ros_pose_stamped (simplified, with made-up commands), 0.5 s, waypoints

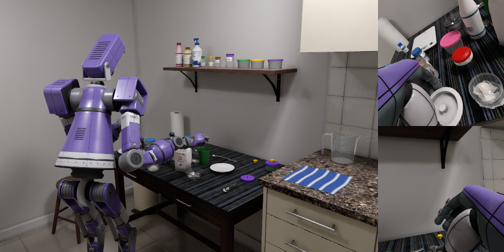R 321 -489 200, 81 -13 -57, 24 -81 53, 35, tips 15 22 124, 24 72 125, 6 72 125, -10 40 66. L 346 -86 117, 0 1 -100, -94 35 0, 60, tips 15 -8 124, 23 -85 125, 6 -83 125, -10 -41 59. Base. Camera -1360 -812 710, 95 22 -23, 22 -97 -2
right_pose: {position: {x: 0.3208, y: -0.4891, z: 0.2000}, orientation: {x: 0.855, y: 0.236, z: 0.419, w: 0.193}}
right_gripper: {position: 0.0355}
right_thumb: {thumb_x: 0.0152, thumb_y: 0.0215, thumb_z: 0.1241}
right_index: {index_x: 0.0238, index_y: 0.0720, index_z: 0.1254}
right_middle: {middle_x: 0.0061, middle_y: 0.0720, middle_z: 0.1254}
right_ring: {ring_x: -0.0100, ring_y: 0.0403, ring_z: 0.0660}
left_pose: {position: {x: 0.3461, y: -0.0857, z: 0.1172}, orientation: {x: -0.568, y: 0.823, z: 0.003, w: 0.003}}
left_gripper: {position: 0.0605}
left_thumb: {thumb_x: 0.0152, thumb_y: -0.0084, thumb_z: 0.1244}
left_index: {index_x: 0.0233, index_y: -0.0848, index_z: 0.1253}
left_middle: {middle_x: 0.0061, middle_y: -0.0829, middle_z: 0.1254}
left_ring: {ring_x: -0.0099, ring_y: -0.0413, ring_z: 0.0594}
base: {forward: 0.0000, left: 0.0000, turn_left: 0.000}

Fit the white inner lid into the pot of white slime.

right_pose: {position: {x: 0.3209, y: -0.4890, z: 0.1997}, orientation: {x: 0.855, y: 0.236, z: 0.419, w: 0.193}}
right_gripper: {position: 0.0354}
right_thumb: {thumb_x: 0.0154, thumb_y: 0.0216, thumb_z: 0.1241}
right_ring: {ring_x: -0.0100, ring_y: 0.0405, ring_z: 0.0654}
left_pose: {position: {x: 0.3331, y: -0.1263, z: 0.0839}, orientation: {x: -0.576, y: 0.818, z: 0.001, w: 0.000}}
left_gripper: {position: 0.0458}
left_thumb: {thumb_x: 0.0153, thumb_y: -0.0143, thumb_z: 0.1244}
left_index: {index_x: 0.0230, index_y: -0.0816, index_z: 0.1253}
left_middle: {middle_x: 0.0061, middle_y: -0.0808, middle_z: 0.1252}
left_ring: {ring_x: -0.0099, ring_y: -0.0413, ring_z: 0.0593}
base: {forward: 0.0001, left: 0.0000, turn_left: 0.000}
